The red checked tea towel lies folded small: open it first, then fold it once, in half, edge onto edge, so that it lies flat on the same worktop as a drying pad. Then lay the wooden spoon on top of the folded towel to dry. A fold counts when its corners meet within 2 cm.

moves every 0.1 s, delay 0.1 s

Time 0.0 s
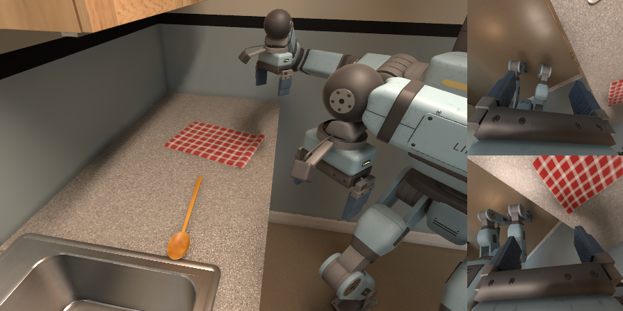C532 R529570457500600500443500582094e562567541 L539574340500600500443500582094e618541278

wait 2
R499501501
R496502502499500500500
R494503502498500499500
R492505503498500499500
R489506504497501499500e500512498
R487508505496501499500e500516497
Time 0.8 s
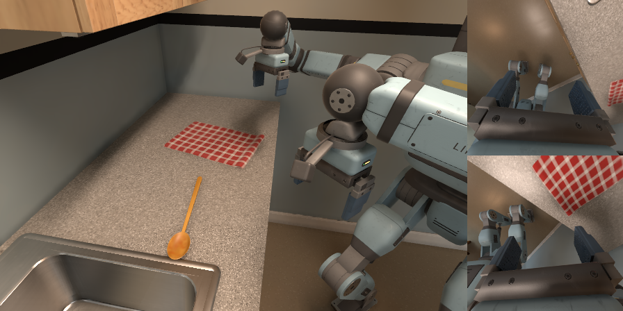C532 R526572458501600497443503582094e563570541 L539574340500600500443500582094e618540278

R485510505496500499500e500515497
R484513505496500498500e501516498
R482514504495500498500e501518498
R480517503495499499500e499521495
R479520502495498499500e497523492
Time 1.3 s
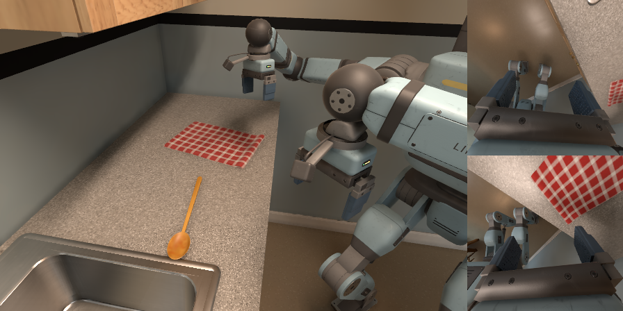C532 R517578460505599488444512582094e563580539 L539574339500600500443500582094e618541278

R478522500494498498500e496524490
R477524496494497498500e494525488
R476526493495496498500e491525485
R475527489495496498500e489525483
R476528484495495499500e488524481
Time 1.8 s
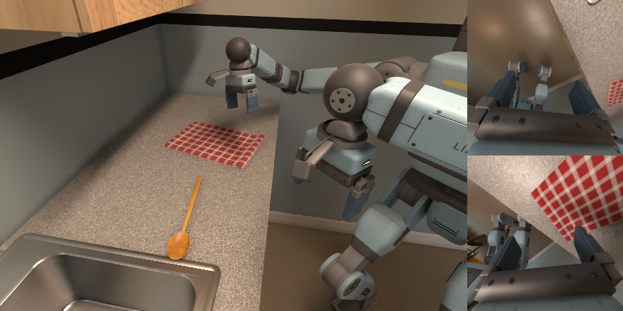C532 R504592458511597479440523577094e559594532 L539574340500600500443500582094e618541278

R476529480495493499500e486523478
R476529476496492499500e483520475
R477528471497492500500e482519472
R478526466498491501500e480517470
R479524463498489502500e479513469
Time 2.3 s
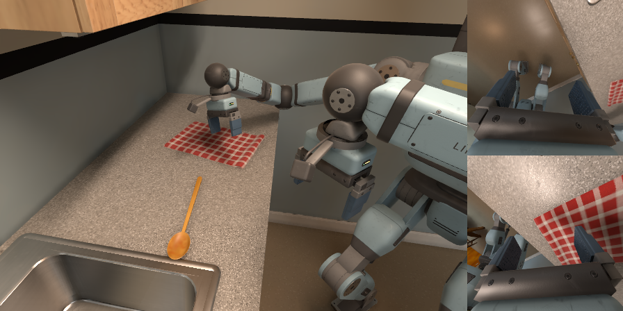C532 R492608444517595474430530565094e550604517 L539574340500600500443500582094e618541278

R480522460499489502500e478509467
R481518458500489502500e477505466
R483515457501488503500e477501466
R484512457501488504500e478498466
R485509458502488505500e479495467
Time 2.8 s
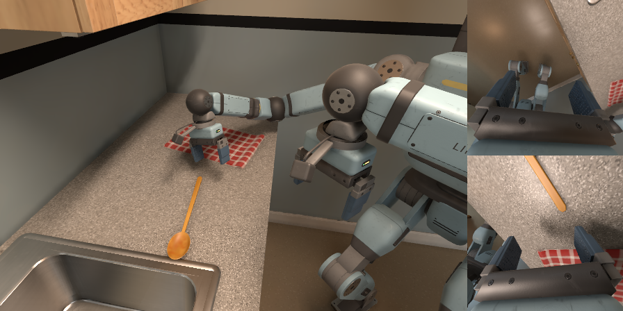C532 R482618420519596478416527547094e538607497 L539574340500600500443500582094e618540278

R487506459503488505500e480493468
R488503461504488506500e480490468
R488500464504489506500e482488470
R489498467504490506500e484487472
R490497471504491506500e486487475
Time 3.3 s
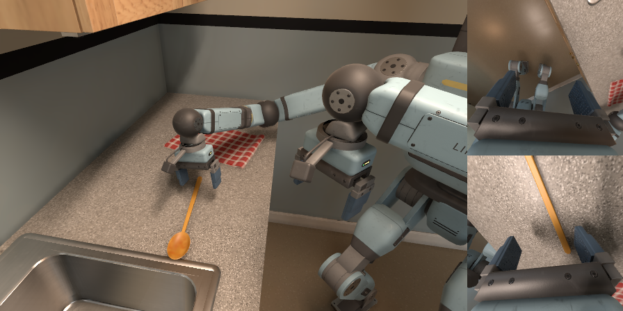C532 R476620398513598488405516528094e528601479 L539574340500600500443500582094e618541278

R491496475504491505500e488486478
R492495477504492505500e490486480
R492494481504494505500e492488483
R494494484503495504500e493490485
R495495488503495504500e495491489
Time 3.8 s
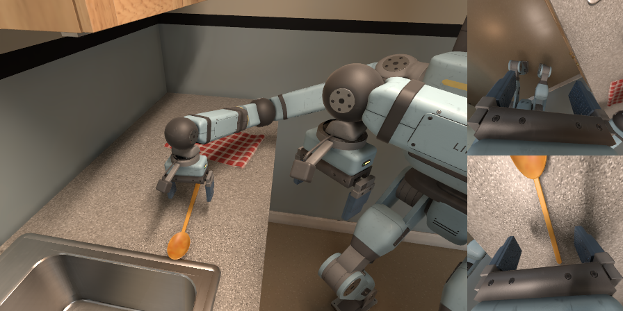C532 R472618385504600497401505515094e523594467 L539574340500600500443500582094e618541278

R496496491502496503500e496492492
R497498494501498502500
R498499497
hold
hold
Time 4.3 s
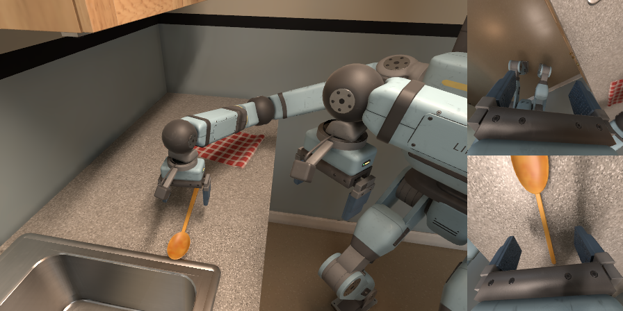C532 R470616381500600500400500510094e522591465 L539574340500600500443500582094e618541278

R500502500500500500460
R500514500500500500460
R500527500500500500460
R500533500500500500467
R500532500
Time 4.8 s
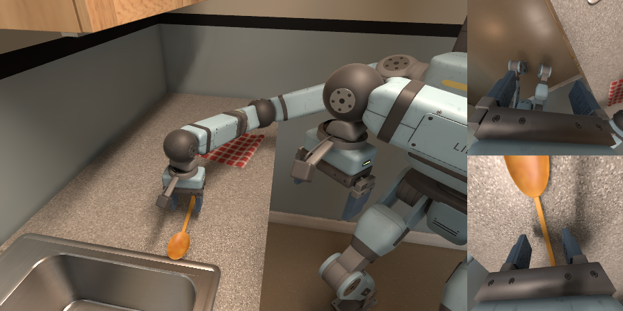C532 R470626381500600500400500510040e523595465 L539574340500600500443500582094e618541278

R500524500
R500516500
R500509500
hold
hold
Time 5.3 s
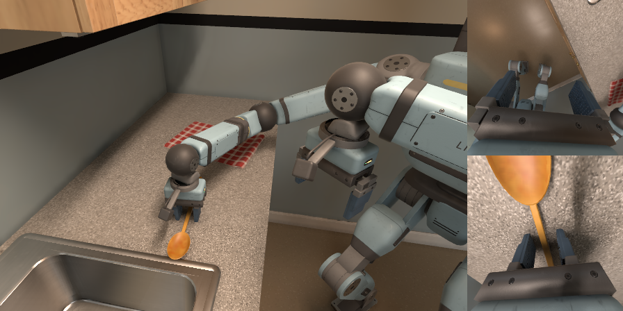C532 R470632381500600500400500510039e524598465 L540574340500600500443500582094e618541278

R500504500
R500501500500500500461
R500500500
hold
hold
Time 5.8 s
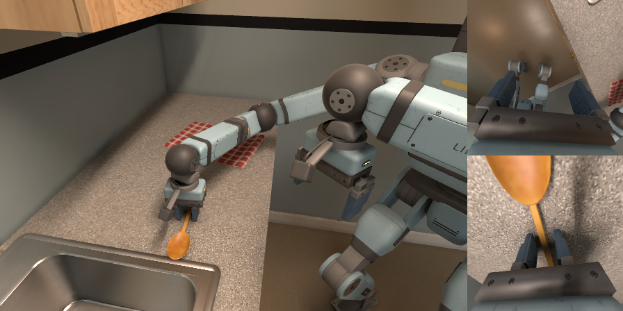C532 R470632381500600500400500510021e524598465 L539574340500600500443500582094e618541278

hold
hold
R500499500
R500494500
R500488500
R500483500
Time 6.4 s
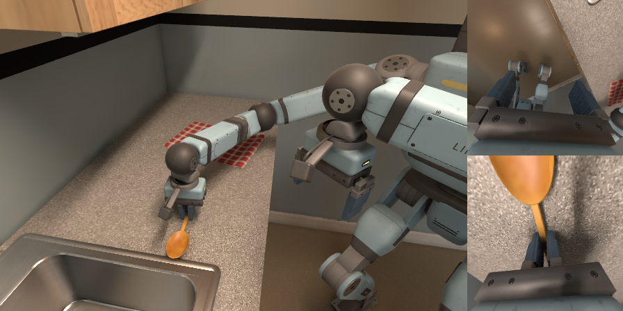C532 R470629382500600500400500510010e524597465 L539574340500600500443500582094e618541278

R500482500
R500488500
hold
hold
hold
R500495500500509500500
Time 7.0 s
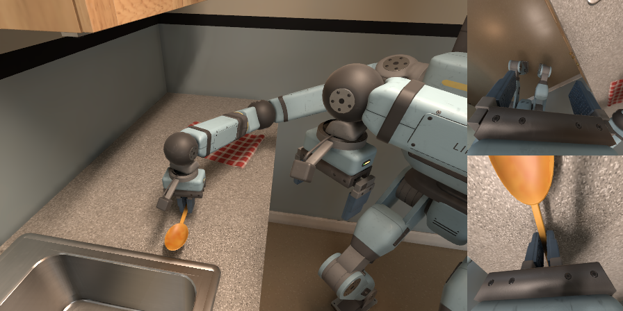C532 R470624382500600500400500510010e523595465 L539574340500600500443500582094e618541278

R499489499500519500500
R496485499500528500500e497494495
R493483499500534500500
R489486498500535500500
R485492497500535500500
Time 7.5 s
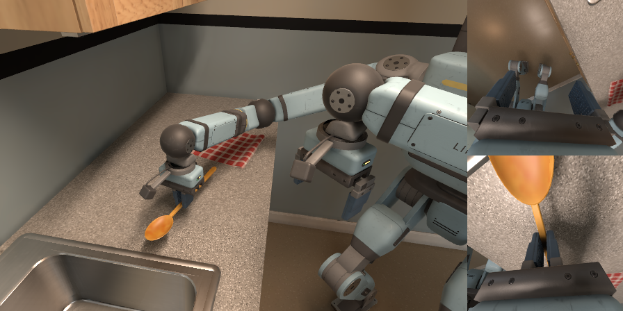C532 R468617381500600500416500554010e522593461 L539574340500600500443500582094e618541278

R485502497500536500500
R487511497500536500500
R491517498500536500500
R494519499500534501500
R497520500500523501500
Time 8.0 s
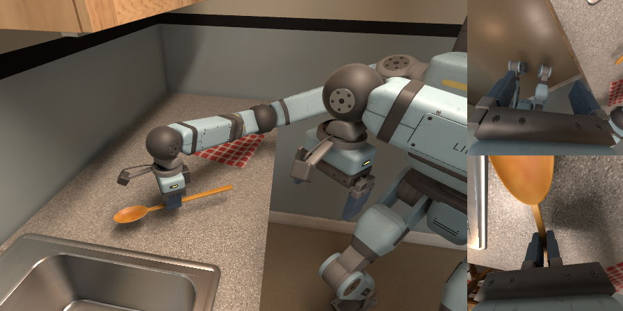C532 R461622379500600500470500595010e524597455 L539574340500600500443500582094e618541278

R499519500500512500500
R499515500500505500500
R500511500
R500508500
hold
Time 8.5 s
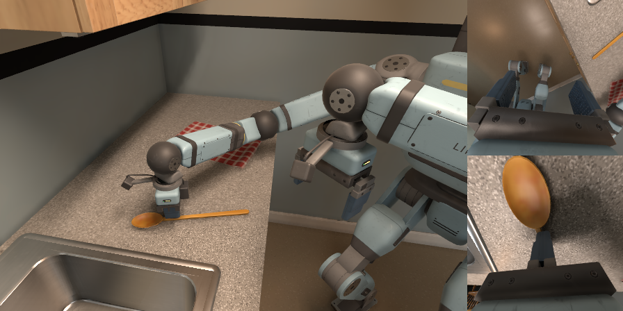C532 R461629379500600500487500599000e525600454 L539574340500600500443500582094e618541278

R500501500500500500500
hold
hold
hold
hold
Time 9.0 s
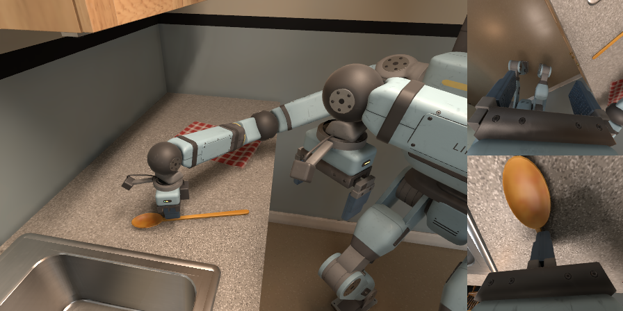C532 R461629379499600500488500599000e525600454 L539574340500600500443500582094e618541278

R502490512500496499540
R506480525500492500540
R510474540500489500540
R513475551500487500540
R513480556500485499540
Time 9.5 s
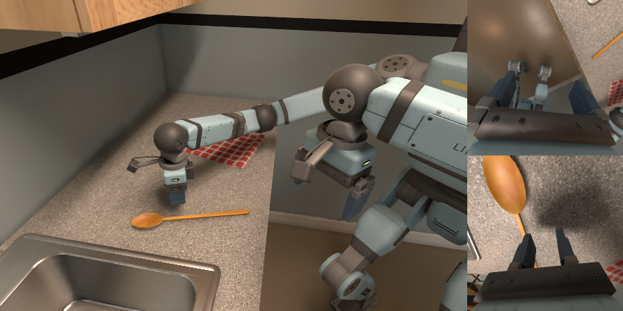C532 R464620396499600500472500596057e525598471 L539574339500600500443500582094e618541278

R514483558500485499535
R515486559501485499500
R515488560501485500500
R514490560500486500500e522481556
R514492560500486499500e524476554
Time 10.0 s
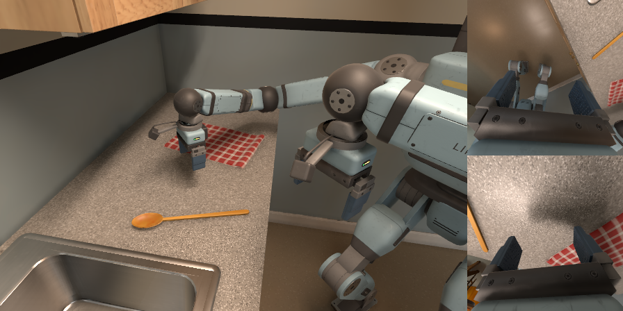C532 R470613425499600500448500586092e531594496 L539574340500600500443500582094e618541278

R515494561500485499500
R515495560500485499500
R515496559501486499500
R515498560501486500500
R515501559500486500500
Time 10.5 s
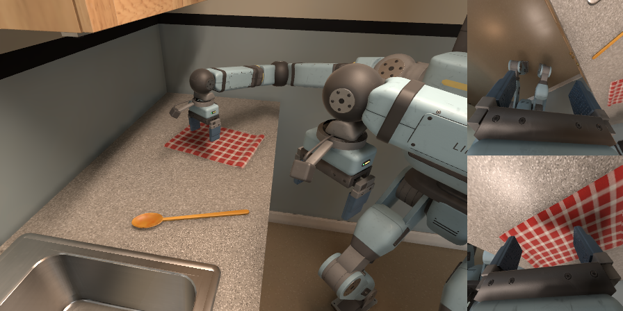C532 R477610463500600500425500566092e550572531 L539574340500600500443500582094e618541278

R514502559500486499500
R514504559500486499500
R514507557500486500500
R511508546500489500500
R508508532500492500500
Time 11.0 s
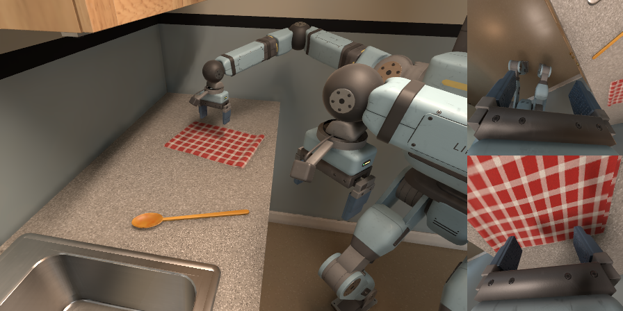C532 R483613491500600500411500546092e564545542 L539574339500600500443500582094e618541278

R504506517
hold
hold
hold
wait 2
R499500499
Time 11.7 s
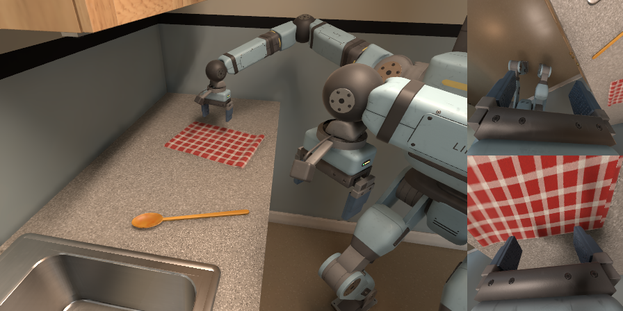C532 R484614498500600500409500542092e568539543 L539574340500600500443500582094e618541279

hold
hold
hold
R500515496
R500529493500499500500
R499535494
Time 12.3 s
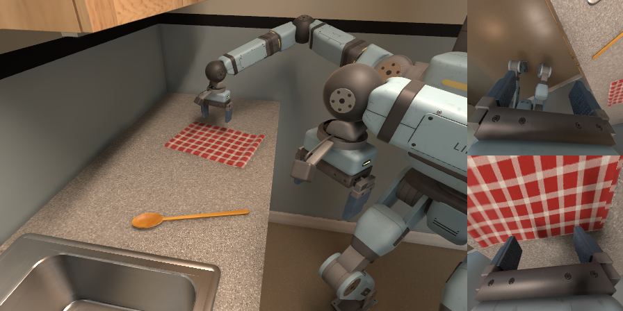C532 R484619496500600500409500541092e566542542 L540574339500600500443500582094e618541278

R500533496
R501525498
R500516499
R500508500
hold
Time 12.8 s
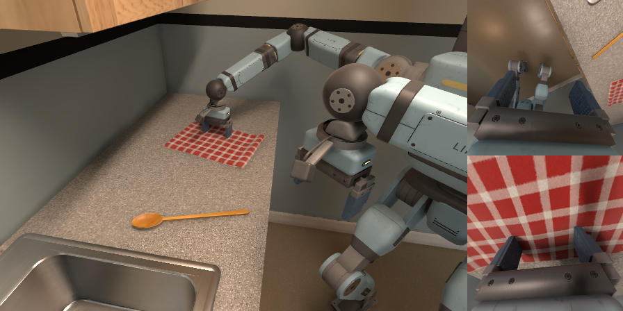C532 R484631495500600500409500541092e564547542 L540574340500600500443500582094e618541278

hold
hold
R504506508500505500500
R510506518500510499500
R517506528500515499500
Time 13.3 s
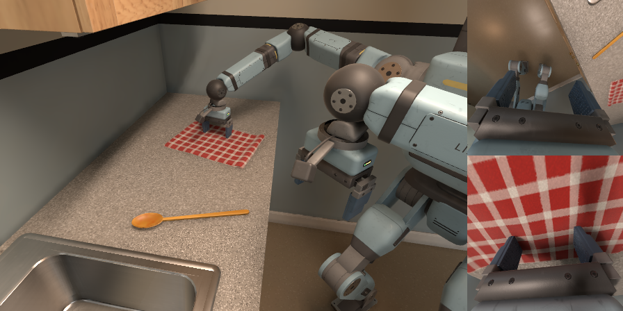C532 R485631497500600500411500546092e565543542 L540574339500600500443500582094e618541278

R522506534500519500500
R526506535500522499500e518472503
R528506533500522499500
R529506530500522499500
R530506528500522499500
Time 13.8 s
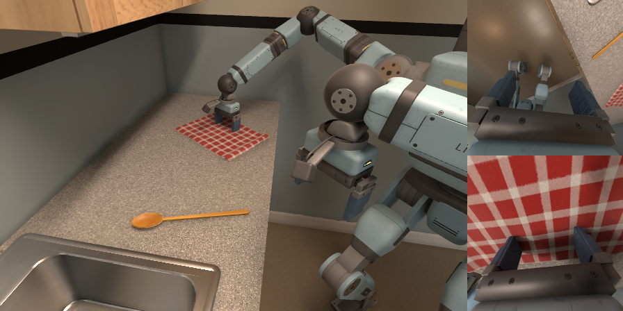C532 R497631514500600500434500575092e575527544 L540574339500600500443500582094e618541278

R532506524500522499500
R533506521500522499500
R533506518500522499500
R532506515500522499500
R532506511500521499500
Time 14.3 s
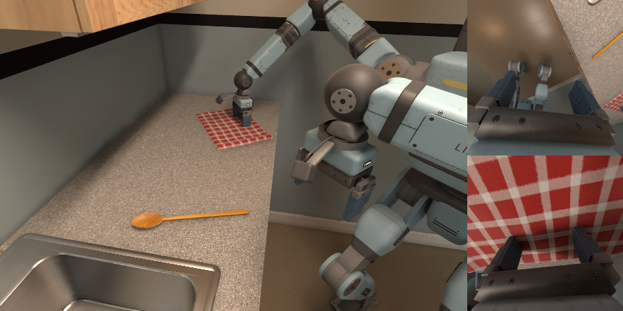C532 R513631526499600500470500595092e584515542 L540574339500600500443500582094e618541278

R532506508500521499500
R532506504500522499500
R530506502500521499500
R524506500500517498500
R518506499500513498500
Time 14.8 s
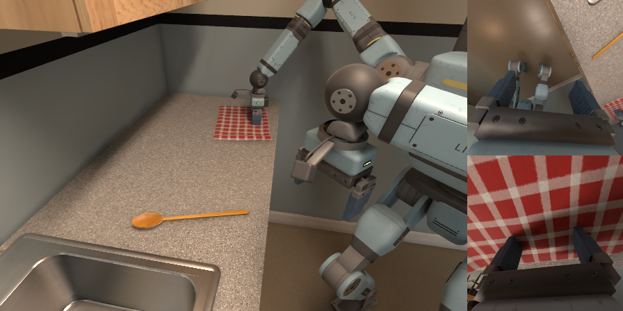C532 R528631529499600500509500600092e589505539 L540574339500600500443500582094e618541278

R510505499500507499500
R504502500
R502493500
R500481501500499500490
R494467506500494500460
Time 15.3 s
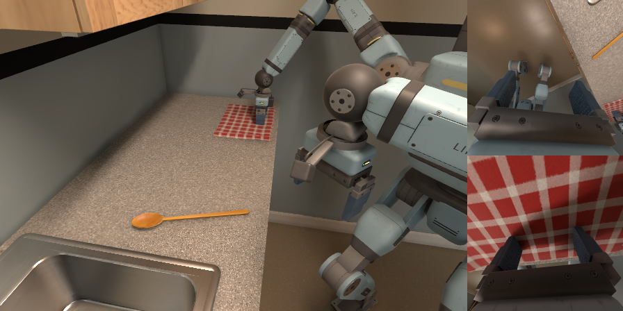C532 R532629529501600500517500598092e592502538 L539574340500600500443500582094e618541278

R488460513500487500460
R478460525500481500478
R469463535500477500500
R464472540500476499500e500518511
R465482539500477500500e490521510
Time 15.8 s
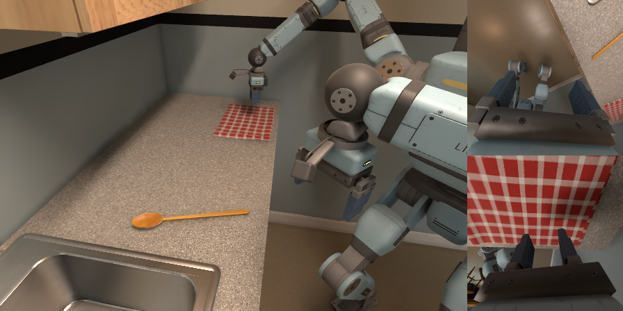C532 R522609539500600500490500599044e601503541 L539574339500600500443500582094e618540278

R478491524500486500500
R493497508
hold
hold
hold
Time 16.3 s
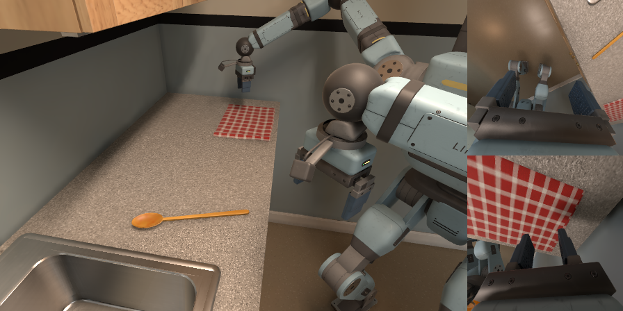C532 R512604550501600500469500595044e598509544 L539574340500600500443500582094e618541278

hold
R500501501
R500501501
hold
hold
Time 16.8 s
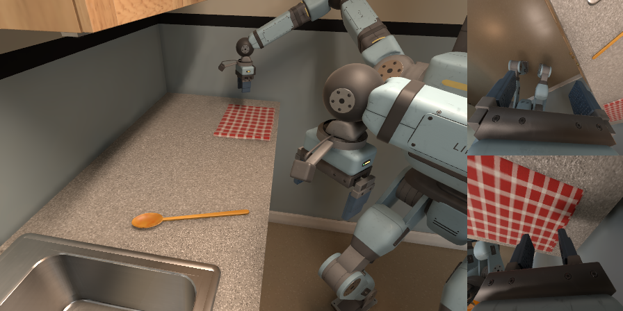C532 R512605550501600500469500595044e598509544 L539574340500600500443500582094e618541278

hold
R500500501500499500500
R500501502
R499502505500498500500e503508505
R497504508500497501500e505515509
R495506511499496501500e504520511
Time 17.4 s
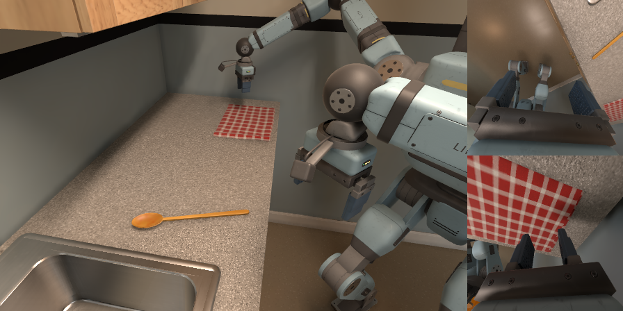C532 R511605551500600500466500594044e599512546 L539574339500600500443500582094e618541278

R494507513499495500500e503524512
R493508514500494500500e503527512
R492510514500493501500e501531512
R490510513500493501500e499532511
R489510512500493500500e496531509
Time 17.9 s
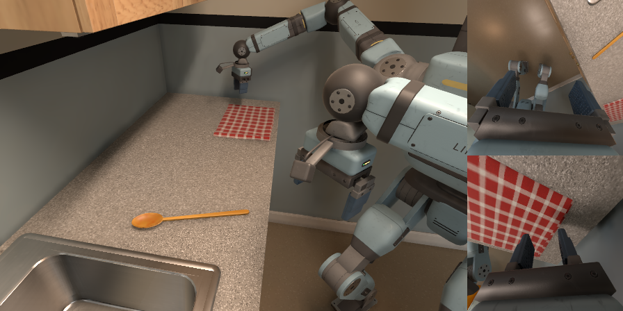C532 R507610559499600499456501590044e600528553 L539574340500600500443500582094e618541278

R488509510501493500500e495529507
R489508508501494500500e494525505
R489506506501494500500e494523504
R491505505501495500500e494520503
R493504503500497499500e494514501
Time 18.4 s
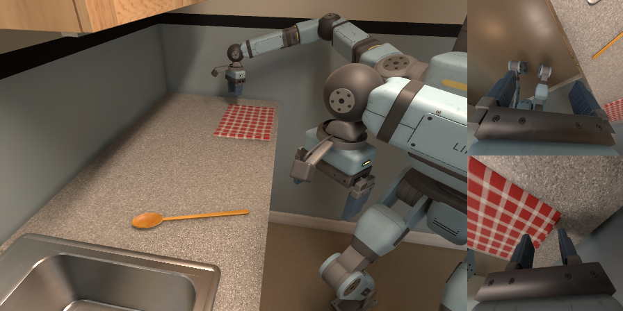C532 R501614563499600500446500584044e597540555 L539574340500600500443500582094e618541278

R495502502500498500500e496507500
Re500502500
hold
hold
hold
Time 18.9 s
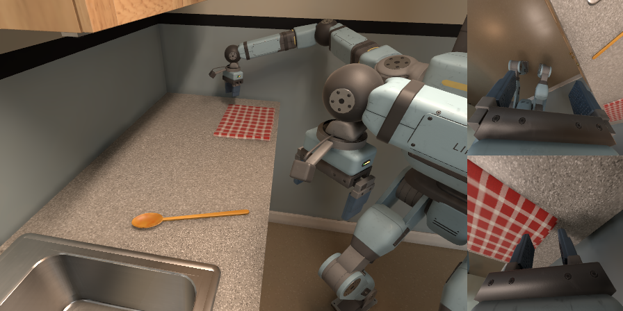C532 R499615564500600500443500582044e596544555 L539574340500600500443500582094e618541278

hold
hold
hold
R500499500
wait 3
R500514499
